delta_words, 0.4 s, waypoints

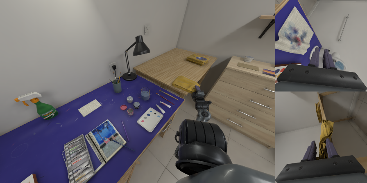R 527 538 634, 25 -1 97, -2 100 2, 34. L -464 383 -269, -91 41 8, -41 -91 4, 18. Base. Head -72 42. Camera 559, 0 67 74, 100 0 0

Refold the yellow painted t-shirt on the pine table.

R right 1 down 8 near 1 tipnear 1 tipright 1 close 20 L right 0 B500500500 E500500
